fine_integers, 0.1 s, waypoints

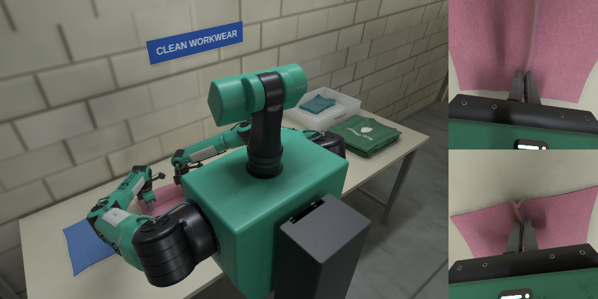R 697 -74 19, 0 2 -100, -99 12 0, 5. L 714 107 18, -1 0 -100, -99 11 1, 5. Base. Camera -309 344 1025, 68 -45 -58, -58 -81 -5
69710,-7422,1899,-20805,23396,199,481,71394,10699,1839,20923,-23384,-120,466,0,0,0

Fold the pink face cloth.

69773,-7414,5522,-20877,23415,268,484,71453,10719,5387,21015,-23310,-179,467,10,-54,-2
